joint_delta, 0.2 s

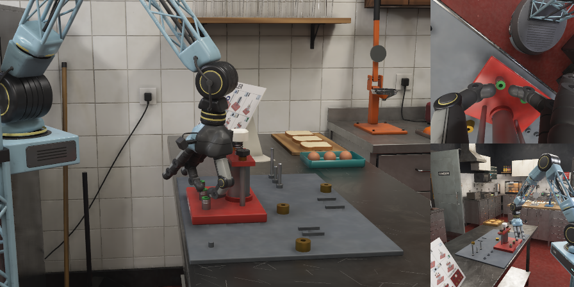R joints 72 30 10 115 -4 43 -150, 318 -488 78, -2 13 -99, -1 99 13, 23, tips 0 -24 158, 30 121 160, 0 22 161, -30 123 159. Torso joints 528. Base. Camera -505 -1506 465, 63 75 -20, 77 -64 0

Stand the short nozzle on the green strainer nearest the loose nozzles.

R501493501498501510499500t500500500i500503497m500500500r500502497 B500500500
